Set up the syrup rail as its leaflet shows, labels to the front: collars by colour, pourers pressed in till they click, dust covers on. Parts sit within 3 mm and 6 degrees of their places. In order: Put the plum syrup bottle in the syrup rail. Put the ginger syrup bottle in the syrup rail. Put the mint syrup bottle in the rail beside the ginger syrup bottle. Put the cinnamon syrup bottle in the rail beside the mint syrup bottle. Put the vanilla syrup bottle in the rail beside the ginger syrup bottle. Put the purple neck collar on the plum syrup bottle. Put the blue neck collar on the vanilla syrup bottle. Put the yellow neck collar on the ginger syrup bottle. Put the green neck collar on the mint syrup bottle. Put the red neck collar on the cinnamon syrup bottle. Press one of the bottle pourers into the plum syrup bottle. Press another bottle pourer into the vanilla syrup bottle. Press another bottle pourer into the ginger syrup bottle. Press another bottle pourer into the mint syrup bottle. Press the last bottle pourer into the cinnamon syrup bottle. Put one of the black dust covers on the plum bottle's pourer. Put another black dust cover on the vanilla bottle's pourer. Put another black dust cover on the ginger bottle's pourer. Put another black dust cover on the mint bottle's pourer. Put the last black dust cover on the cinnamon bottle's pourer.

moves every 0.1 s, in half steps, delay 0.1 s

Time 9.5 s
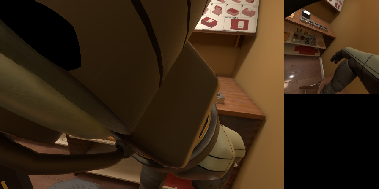C527 R513558291500600500579500561099t520496649i531612650m508616650r487548580e445533336

R492502586502506499500t500511500i500490500m500489500
R490502585502504499500t500510500i500490500m500489500
R489500588t500511500i500490500m500489500
R489500588503502501500t500511500i500490500m500489500
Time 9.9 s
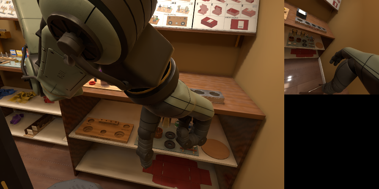C527 R511559310501600500582499557072t520510649i531599650m508602650r487548580e439541350

R488502586503502501500t500510500i500489500m500490500
R488502586502502499500t500510500i500495500m500490500
R488500586502504499500t500509500i500495500m500495500
R488500586t500502500i500497500m500495500
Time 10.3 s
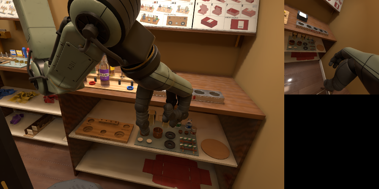C527 R509559328501600500583499556050t520521649i531588650m508590650r487548580e434545359

R488502586503502501500t500503500
R488500586i500498500
R487500584502502499500t500509498i500495499m500495499r500500497
R487500584t500501500i500499500m500499500r499500500
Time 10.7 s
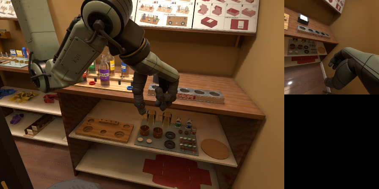C527 R506559347501600500584499554041t520526649i531585650m508586650r487548580e427549371

R485498585i500501500m500501500r500500501
R485498585r500500502
R485500585502502499500t500499500
R485500585
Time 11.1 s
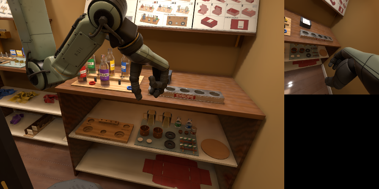C527 R503558368501600500585499553039t520527649i531585650m508585650r487548580e415550381

R485498585
R485498585
R485500585
R486500587
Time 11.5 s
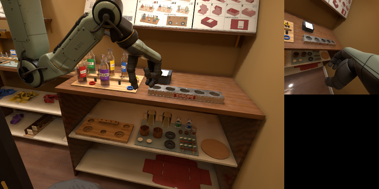C527 R499558388501600500585499552039t520527649i531585650m508585650r487548580e406550384

R486498587503502498500
R485498585
R486498583
R486498583
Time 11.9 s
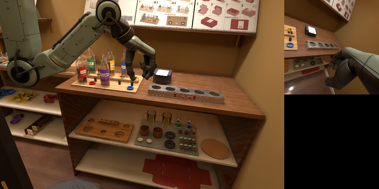C527 R496558407502600501586498551039t520527649i531585650m508585650r487548580e401550381

R485498581
R479498579502500499500
R471498577502502499500
R465496574
